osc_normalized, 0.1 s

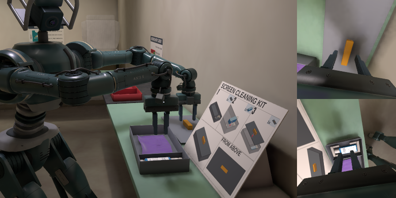R 526 -44 151, 0 0 -100, -87 -50 0, 24. L 491 443 57, -1 0 -100, 85 52 0, 54. Base. Camera 895 -1108 532, -35 91 -23, 93 36 0

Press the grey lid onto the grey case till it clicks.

[0.000, 0.000, 0.000, 0.000, 0.000, 0.000, 0.56, 0.001, -0.003, -0.055, 0.000, 0.000, 0.000, 0.01, 0.000, 0.000, 0.000]
